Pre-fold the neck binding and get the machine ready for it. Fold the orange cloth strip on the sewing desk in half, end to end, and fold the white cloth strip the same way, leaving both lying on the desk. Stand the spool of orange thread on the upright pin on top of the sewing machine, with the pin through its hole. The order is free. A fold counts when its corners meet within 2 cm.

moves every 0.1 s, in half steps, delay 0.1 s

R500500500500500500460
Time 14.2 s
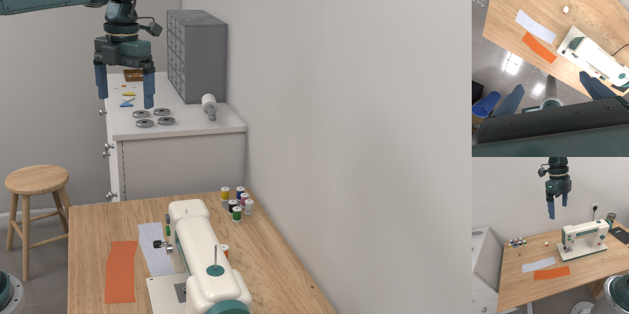C523 R447575501500600500588500453110

R500514512500506500460
R501538528500516500460
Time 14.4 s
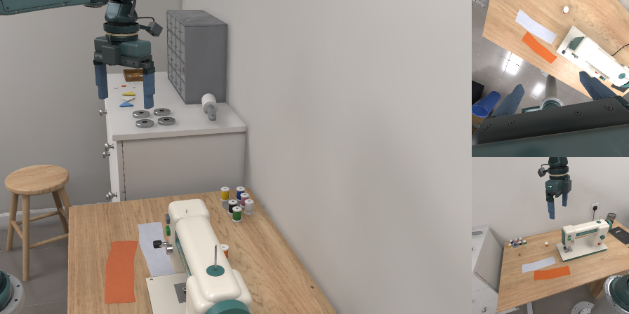C523 R447575501500600500588500453110

R501564548500526500500
R498582561500534500460
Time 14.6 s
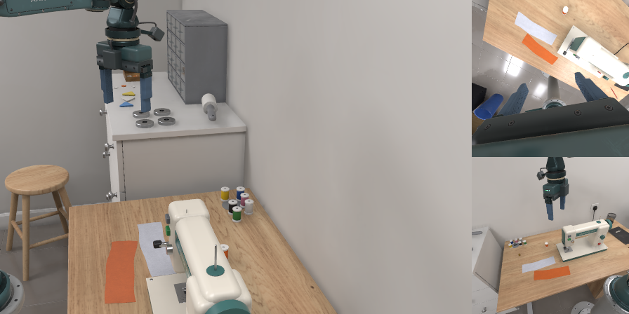C523 R447579504500600500585500447082

R499592568500538500460
R500594571500540500500
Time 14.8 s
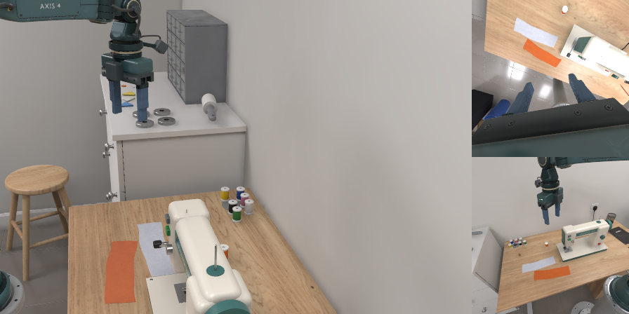C523 R446587510500600500578500438060

R500594571500540500500
R500594571502538501500
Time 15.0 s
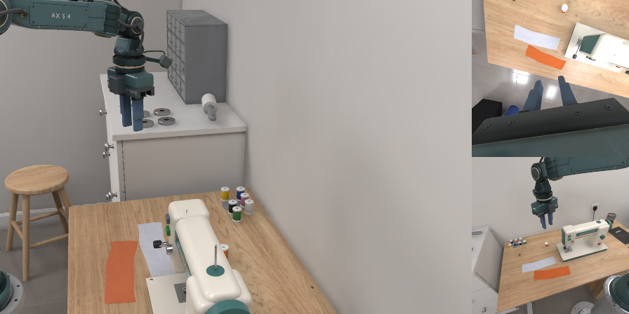C523 R447596517500600499569500428032

R500594571503534499500
R502592570503528499500
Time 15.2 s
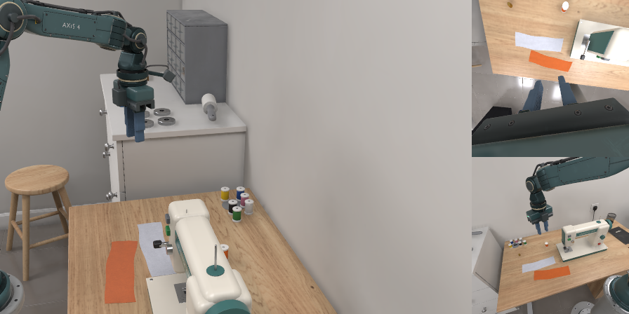C523 R446606524500600500560500420032

R500592571500524500500
R501594572500522500500
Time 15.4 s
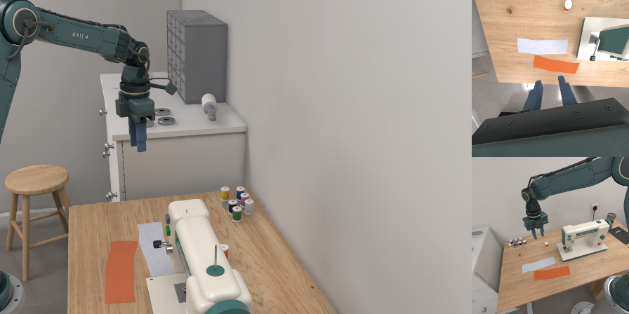C523 R447614530500600500552500415032

R500596571500522500500
R501596569501522498500
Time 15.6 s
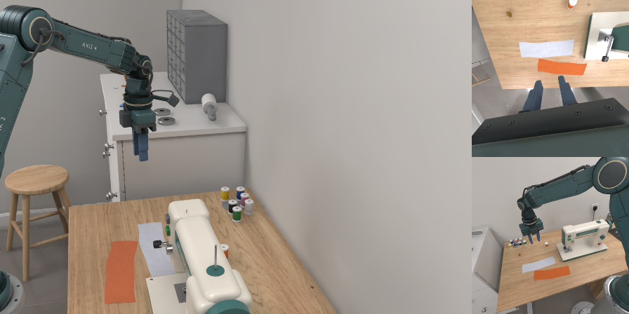C523 R447623537500600499546500411032

R500598566500522500500
R500598562502520501500
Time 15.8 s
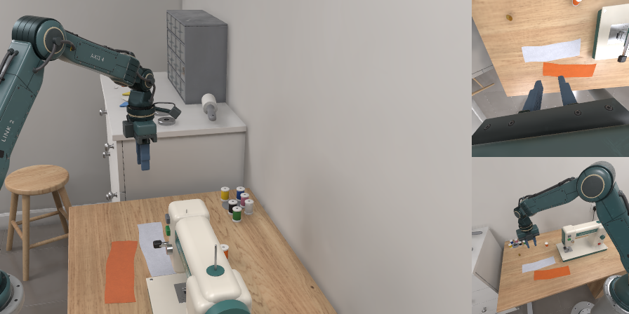C523 R447633544500600499539499408032

R500602557502518501500
R499606552501514498500
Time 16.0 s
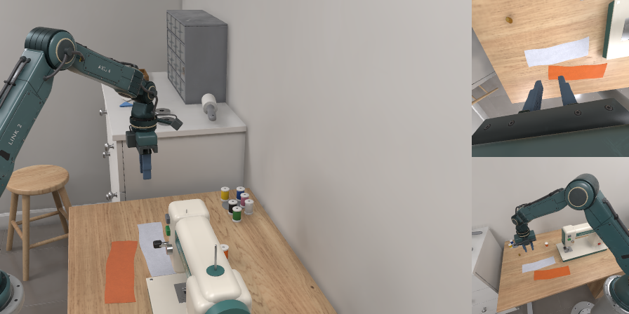C523 R447645551499600500531500405032

R501610544501508498500
R502612538
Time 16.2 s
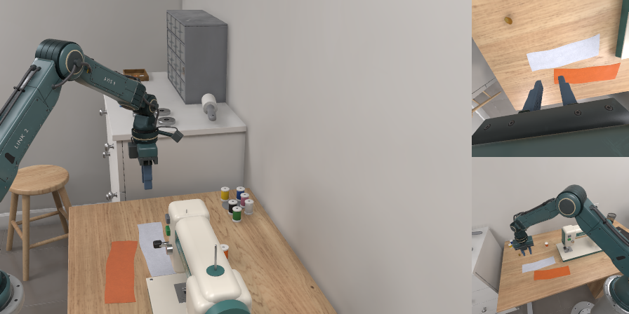C523 R446652554500600499529499404032

R501612530
R499612527
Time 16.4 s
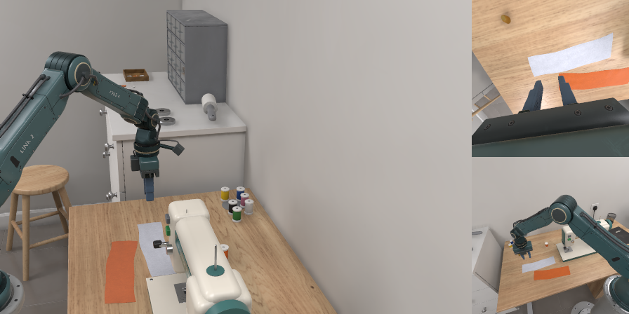C523 R447666558500600500528500404032

R498602520
R499582513
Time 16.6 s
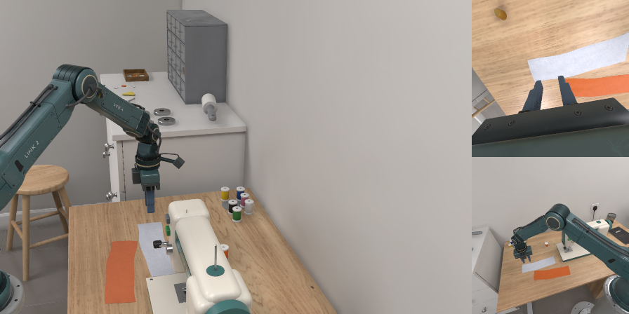C523 R447674560500600500528500404032

R500554509
R502524505
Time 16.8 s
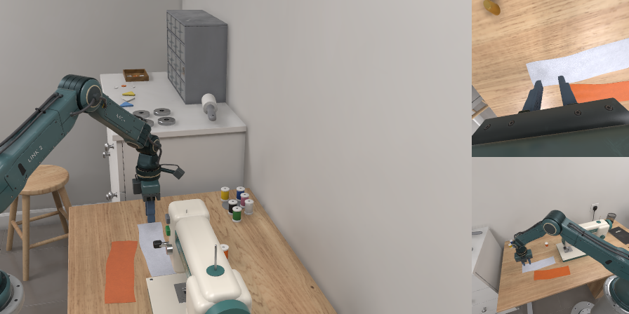C523 R447681561500600500528500404032

hold
hold
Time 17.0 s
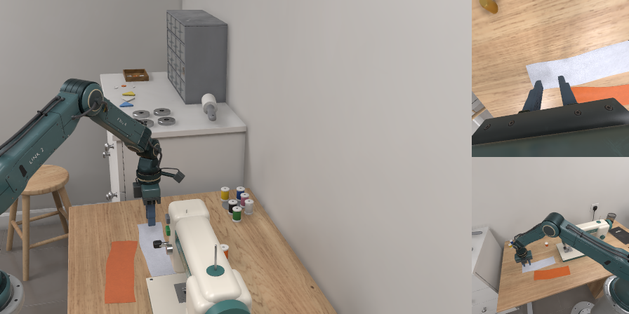C523 R447683562500600500528500404032

R501500498
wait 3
R497512514
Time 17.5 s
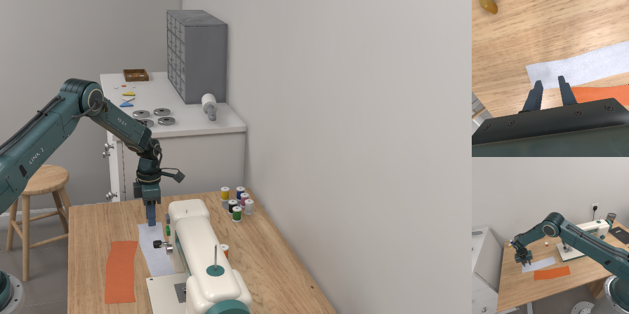C523 R447683561500600500528500404032

R493524528
R491536534
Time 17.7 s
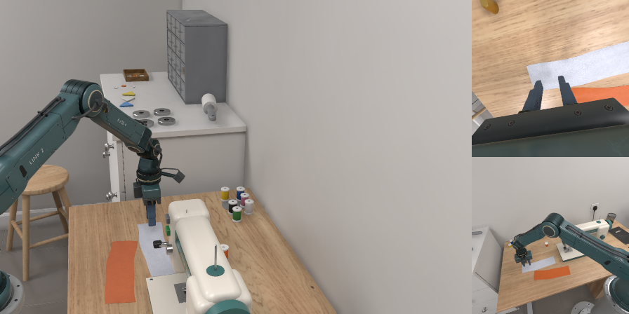C523 R446685564500600500528500404032

R493536528
R495532518
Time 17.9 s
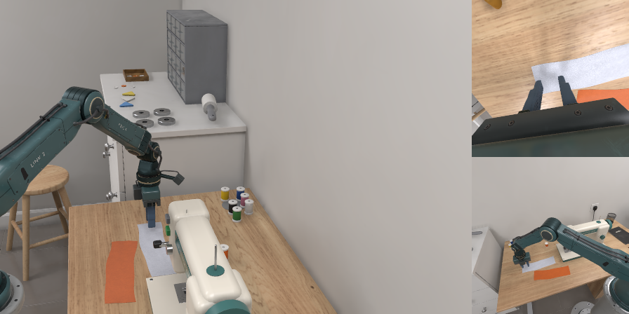C523 R445689567500600500528500404032

R498526508
R499514502
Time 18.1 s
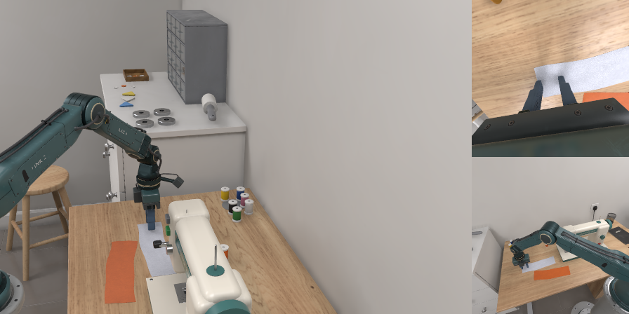C523 R445691568500600500528500404032

R500506500
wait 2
R500506500499500502497
